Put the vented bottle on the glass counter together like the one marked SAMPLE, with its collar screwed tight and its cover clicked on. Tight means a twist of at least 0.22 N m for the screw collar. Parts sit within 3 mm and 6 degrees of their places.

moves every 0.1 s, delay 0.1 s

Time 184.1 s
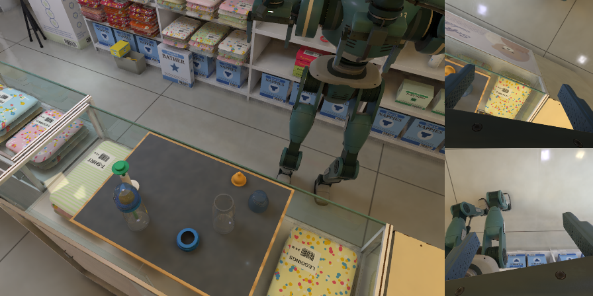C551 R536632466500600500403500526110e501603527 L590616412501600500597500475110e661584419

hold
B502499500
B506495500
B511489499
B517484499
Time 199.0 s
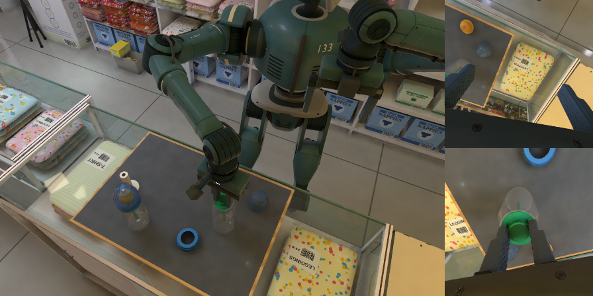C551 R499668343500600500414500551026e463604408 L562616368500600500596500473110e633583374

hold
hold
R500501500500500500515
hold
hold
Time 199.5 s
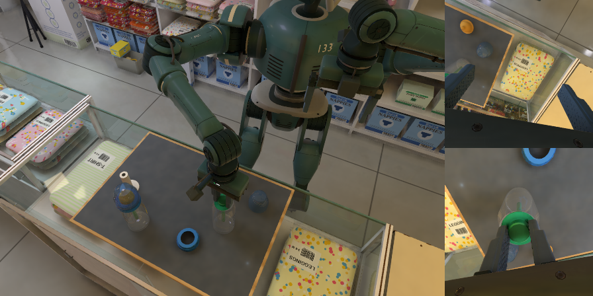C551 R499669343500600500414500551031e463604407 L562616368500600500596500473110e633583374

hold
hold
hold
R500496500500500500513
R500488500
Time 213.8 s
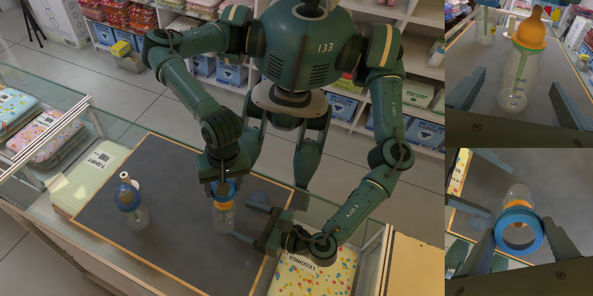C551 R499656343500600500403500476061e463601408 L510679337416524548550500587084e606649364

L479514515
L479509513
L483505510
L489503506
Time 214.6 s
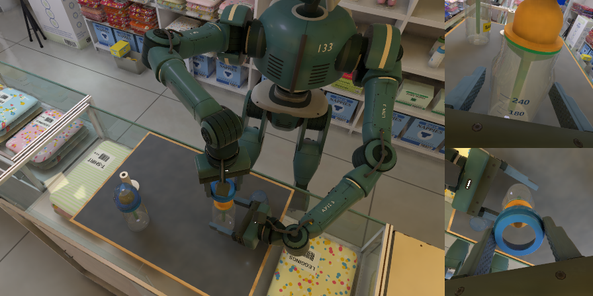C551 R499656343500600500403500476061e463601408 L498685345416524548550500587084e599653367

L500500500
hold
hold
hold
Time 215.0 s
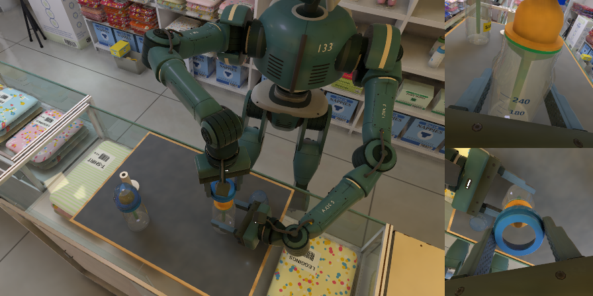C551 R499656343500600500403500476061e463601408 L498685345416524548550500587063e599653367

hold
hold
L500500500500500500490
hold
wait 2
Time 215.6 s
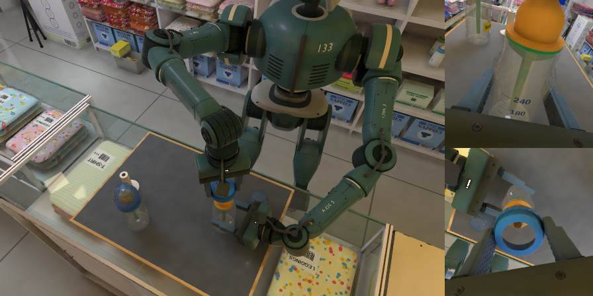C551 R499656343500600500403500476061e463601408 L498685345416524548550500587062e599653367

hold
R501507500
R502516500
R501523500
R500525500
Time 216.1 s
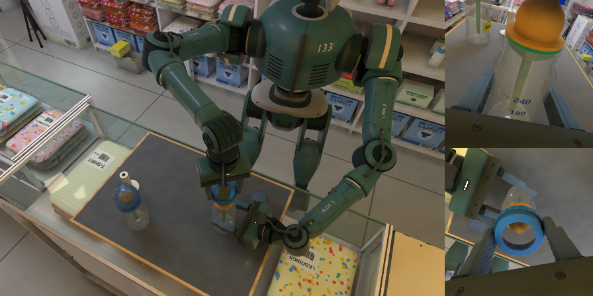C551 R500660343500600500403500476061e462602408 L498685345416524548550500587062e599653367

R499521500
R500514500
R500510500
R500507500
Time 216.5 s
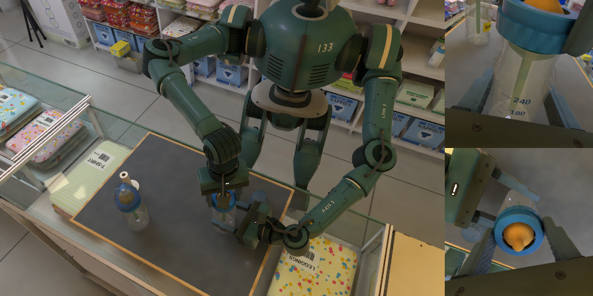C551 R500669343500600500403500476061e461606407 L498685345416524548550500587062e599653367

R500504500
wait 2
R499499500
R499495500
R501495500500500501500
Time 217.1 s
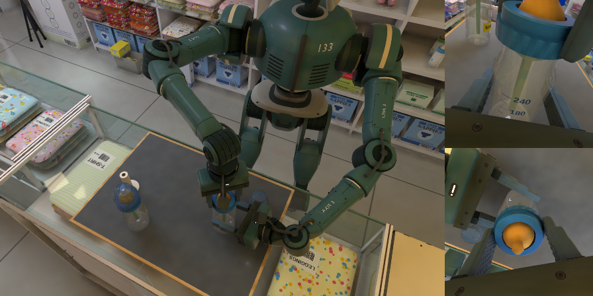C551 R500669343501600500403501476061e461607407 L498685345416524548550500587062e599653367

hold
R501501500
R500504500
R500506500
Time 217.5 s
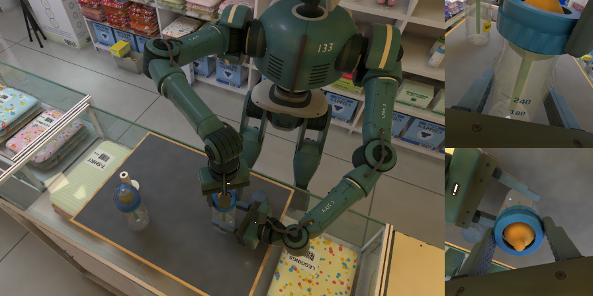C551 R500668343500600500403500476061e462606407 L498685345416524548550500587062e599653367

R500505500
R500503500
hold
hold
R500498500
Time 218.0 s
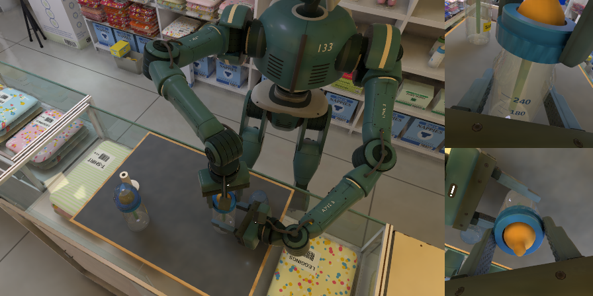C551 R500670343500600500403500476061e462607407 L498685345416525548550500587062e599653367

R500495500
R499495501
hold
R499502500e501497500
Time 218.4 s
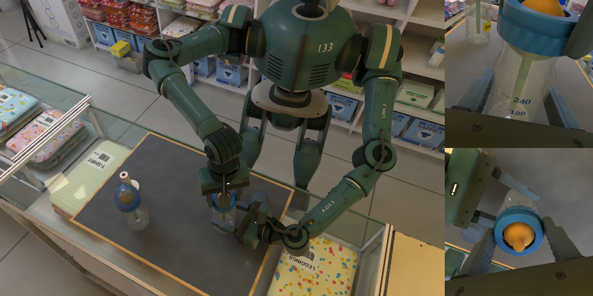C551 R500668343500600500403500476061e462606407 L498685345416524548550500587062e599653367

R500505500
R500504500
R500504500
hold
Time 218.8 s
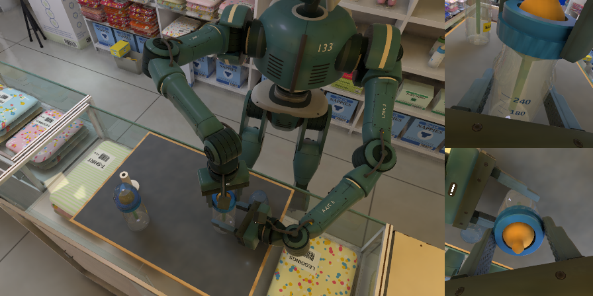C551 R500669343500600500403500476061e462606407 L498685345416524548550500587062e599653367

hold
R500500500
R500496500
R500495500
R501497500
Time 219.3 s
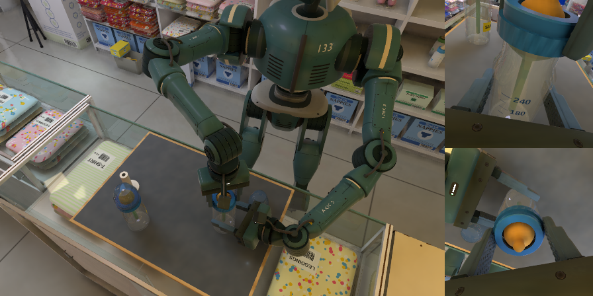C551 R500668343500600500403500476061e462606407 L498685345416524548550500587062e599653367

R501502500
R500505500
R500506500
R500505500
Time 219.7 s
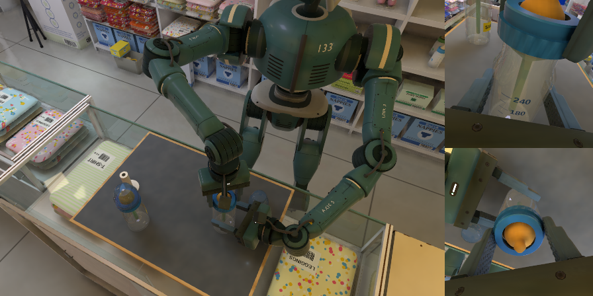C551 R500669343500600500403500476061e462606407 L498685345416524548550500587062e599653367

hold
hold
R500498500
R500495500
R499495499
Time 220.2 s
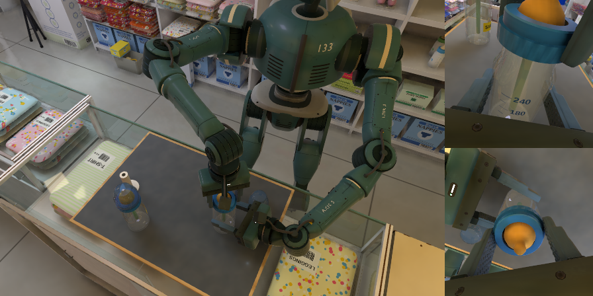C551 R500669343500600500403500476061e462606407 L498685345416524548550500587062e599653367

hold
R499502500
R500505500
R500505500
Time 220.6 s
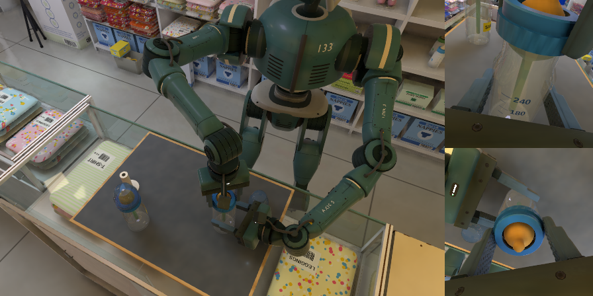C551 R500668343500600500403500476061e462606407 L498685345416524548550500587062e599653367

R500504500
hold
hold
R500499500
R500495500
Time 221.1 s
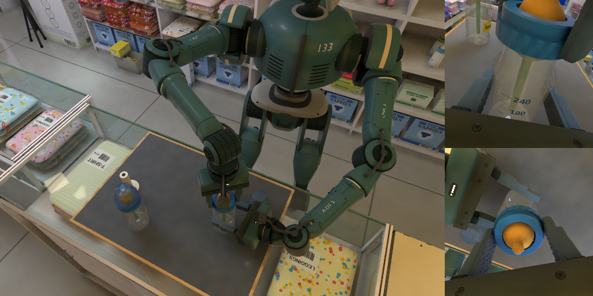C551 R500669343500600500403500476061e462606407 L498685345416524548550500587062e599653367

R500495500
R501497500
R501502500
R500505500
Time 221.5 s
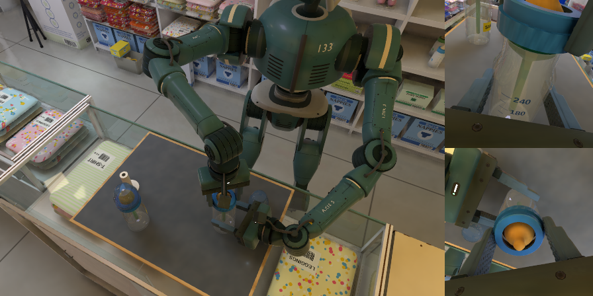C551 R500668343500600500403500476061e462606407 L498685345416525548550500587062e599653367

R500506500
R500505500
hold
hold
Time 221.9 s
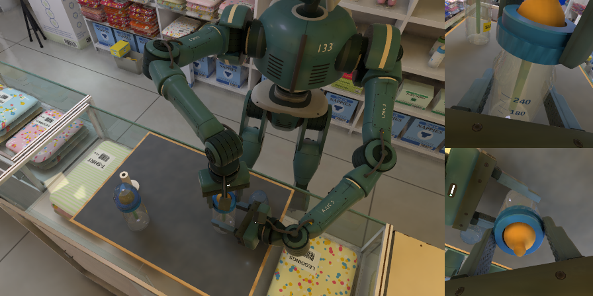C551 R500670343500600500403500476061e462607407 L498685345416525548550500587062e599653367

hold
R500502500
R500504500
R500504500
R500502500500502500500
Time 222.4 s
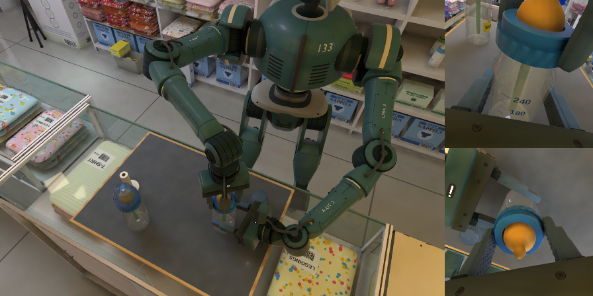C551 R500671343500600500403500476061e462607407 L498685345416524548550500587062e599653367

R500502500500514500500
R500502500501528500500
R500502500501540500500e502496500
R500502500501549500500 Le500496498
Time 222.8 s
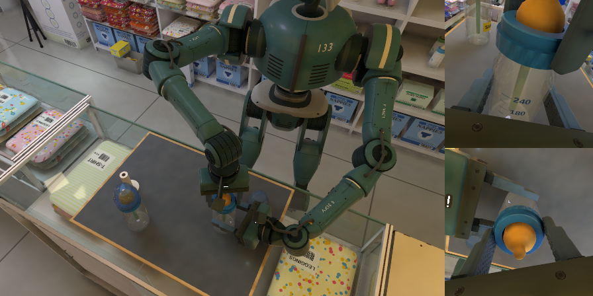C551 R500671343500600500400500497061e462607407 L498685345416524548550500587062e599653367

R500503500500552500500
R500503500500553500500
R500503500501553500500e504493500
R500503500501553500500
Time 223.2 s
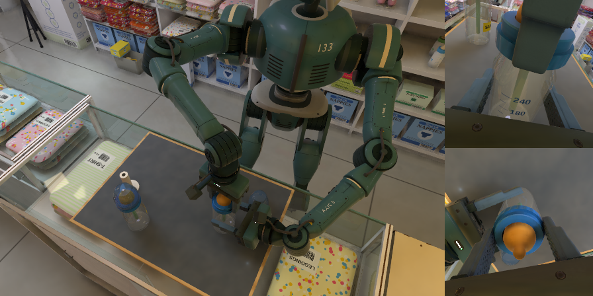C551 R500671343500600500425500566061e462604407 L498685345416524548550500587062e599652366

R501503500501553500500
R501503500501553500500
R501503500501553500500
R501503500501553500500e506492499
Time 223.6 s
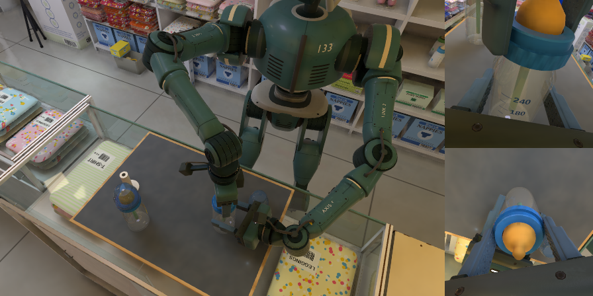C551 R500671343500600499495501600061e464601407 L498685345416524548550500587062e599652366

R501503500502553500500
R501503500501553499500
R500503500501553500500
R501503500501553499500e506492499
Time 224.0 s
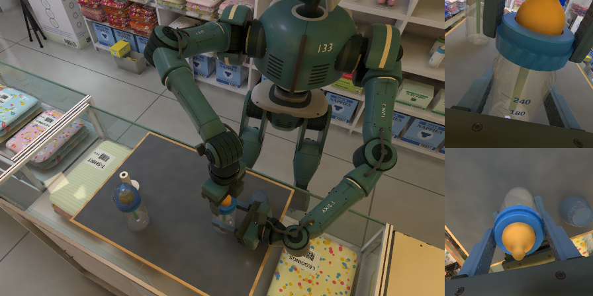C551 R500671343499600500568501574061e466598408 L498685345416524548550499587062e599652366

R501503499501553499500
R501503500501553500500
R501503500500553500500e501500500
R501503500500553499500
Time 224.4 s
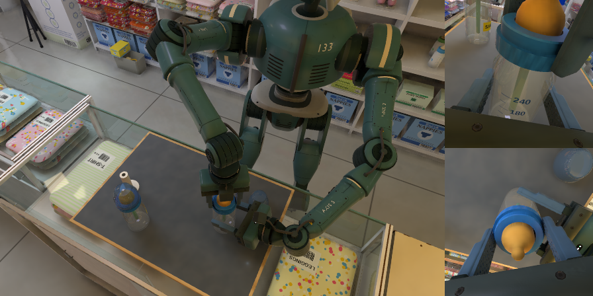C551 R500671343499600500600501503061e469594407 L498685345416525548550499587062e598652366

R500503499501553499500e499503499
R501503499501553499500
R500503499500553500500e499502500
R500503500500553500500
